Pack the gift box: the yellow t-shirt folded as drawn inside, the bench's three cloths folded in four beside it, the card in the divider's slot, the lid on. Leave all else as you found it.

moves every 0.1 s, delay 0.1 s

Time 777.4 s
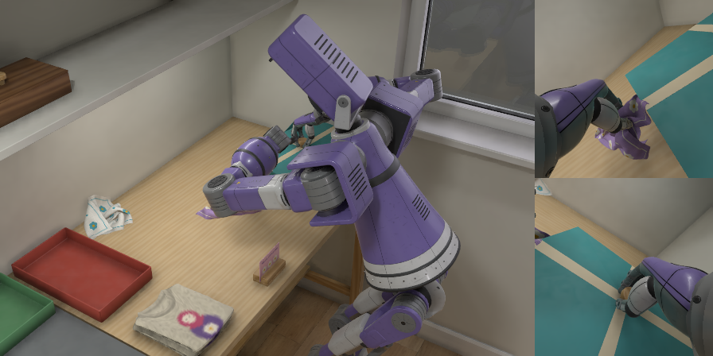C534 R533787733496600499423498564014t517536622i522562624m504569624r487563622e628723718 L492792690497600502574504432000t516461625i521448626m508451626r487453622e474750606

hold
L500500500
Rt500523490m500489496
hold
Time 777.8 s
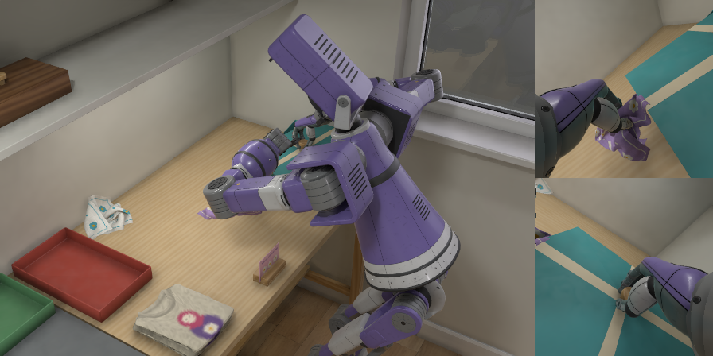C534 R534788733496600499423498564014t517536622i522562624m504569624r487563622e628723718 L492793690497600503573504432000t516461625i521448626m508451626r487453622e474751605

hold
hold
L500499500
hold
hold
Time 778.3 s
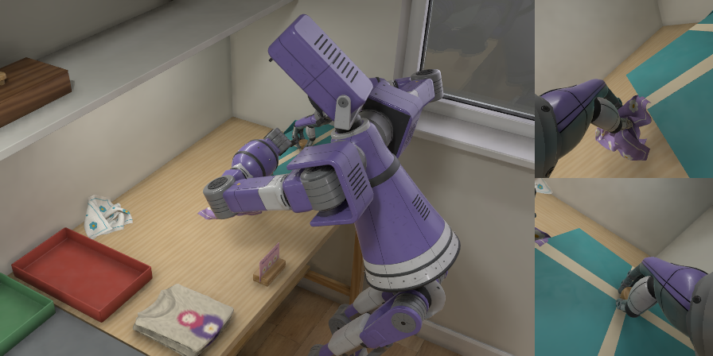C534 R534788733496600499423498564013t517536622i522561624m503569624r487563622e628723718 L492793690498600503573504432000t516461625i521448626m508451626r487453622e474751605

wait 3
R500501500
R500503500
R500506500 L500502500
R500507500 L500503500
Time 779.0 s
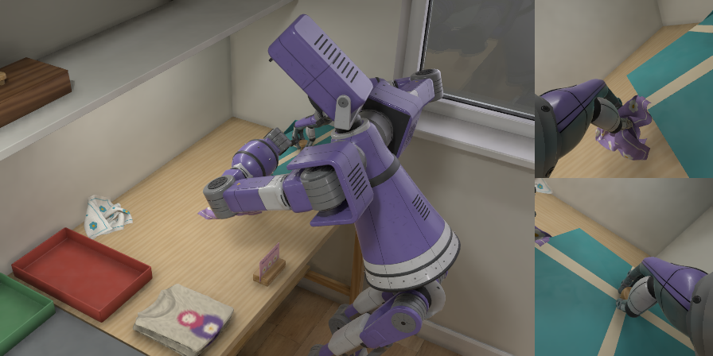C534 R534788733496600499423498564013t517537622i522561624m503569624r487563622e628723718 L492793690497600503573504432000t516461625i521448626m508451626r487453622e474751605

R500506500
R501506500t499523490i498488496 L500501500
R501506500 L500501500
hold
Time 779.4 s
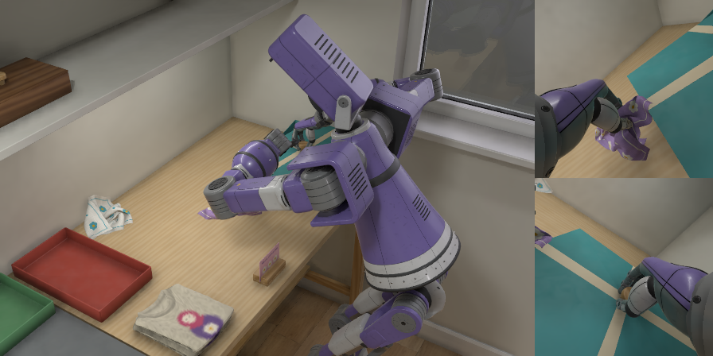C534 R533790733496600499423497563013t517537622i522561624m503569624r487563622e628723718 L492794690497600503573504432000t516461625i521448626m508451626r487453622e474751605

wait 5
L499500502
hold
L500500501
hold
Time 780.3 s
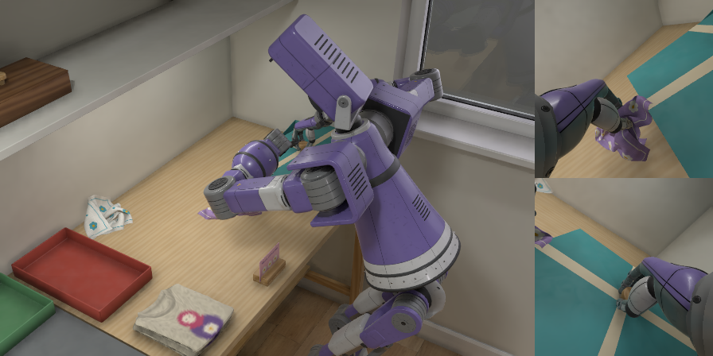C534 R533790733495600499423497563013t516537622i521561624m503569624r487563622e628723718 L492794690497600503573504432000t516461625i521448626m508451626r487453622e474751605

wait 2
L498500500
Rt499522491m502488496 L496500499
L495499498
L494499497
L493498497
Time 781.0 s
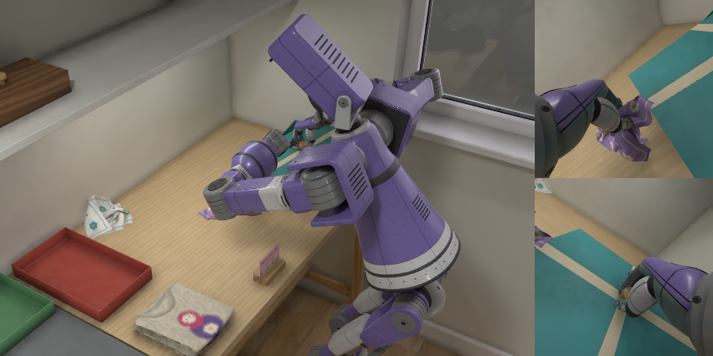C534 R533790733495600499423497563013t516537622i521561624m503569624r487563622e628723718 L491794689497600503573504432000t516461625i521448626m508451626r487453622e474751604

L493498497
L494499498
L496500499
L498500500
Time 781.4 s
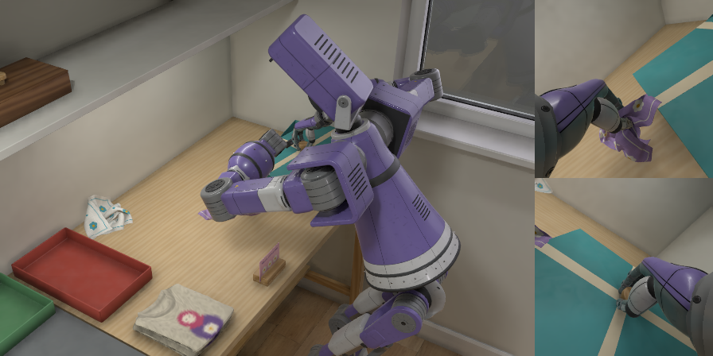C534 R533790733496600499423497563013t516537622i521561624m504569624r487563622e628723718 L488793688497600503573504432000t516461625i521448626m508451626r487453622e472751602

hold
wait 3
L498499500
L496498501
L494497501
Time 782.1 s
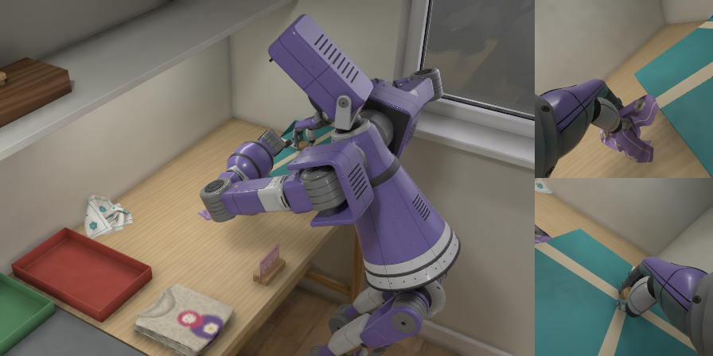C534 R533790733496600499423497563013t516537622i521561624m504569624r487563622e628723718 L487793688497600503573504432000t516461625i521448626m508451626r487453622e472751602

L493496501
L492495501
L491496502
L491496502
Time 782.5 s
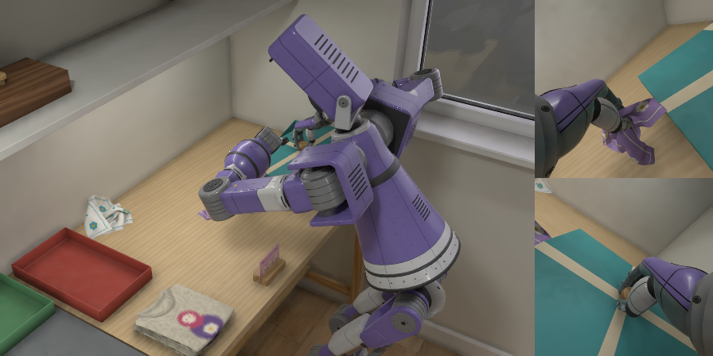C534 R533790733496600499423497563013t516537622i521561624m504569624r487563622e628723718 L485791688497600503573504432000t516461625i521448626m508451626r487453622e471749601

L491496502
L491496503
L492496503
L493496503e497493501
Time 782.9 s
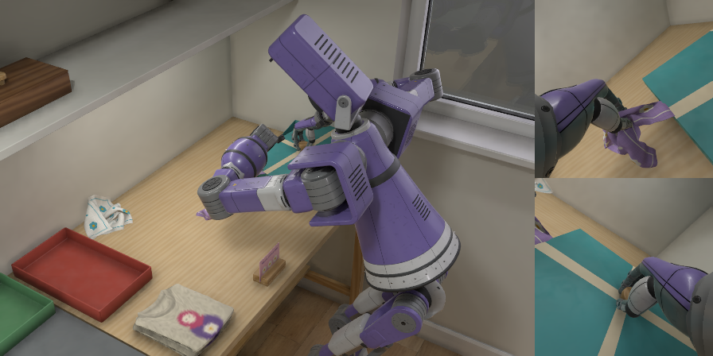C534 R533790733495600499423497563013t516537622i521561624m504569624r487563622e628723718 L481789689498600503573504432000t516461625i521448626m508450626r487453622e471748601

L494498502
L496499500
hold
hold
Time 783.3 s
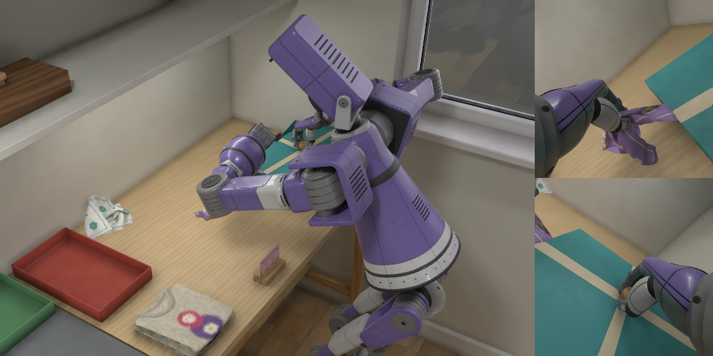C534 R533790733495600499423497563013t516537622i521561624m504569624r487563622e628723718 L480789690498600503573504432000t516461625i522449626m508450626r487453622e470747602

L498500500
hold
hold
hold
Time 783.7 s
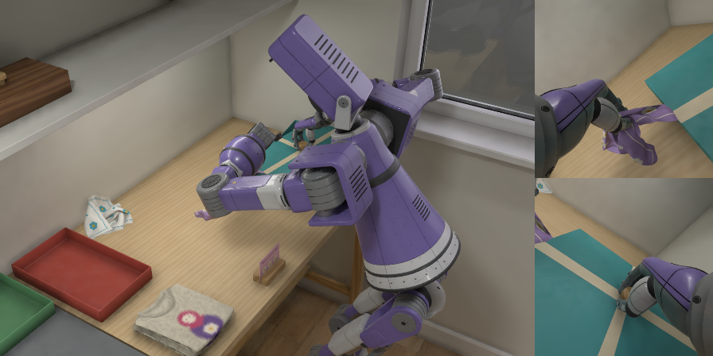C534 R533790733495600499423497563013t516537622i521561624m504569624r487563622e628723718 L480789690498600503573504432000t516461625i522449626m508450626r487453622e470747602

hold
hold
hold
hold
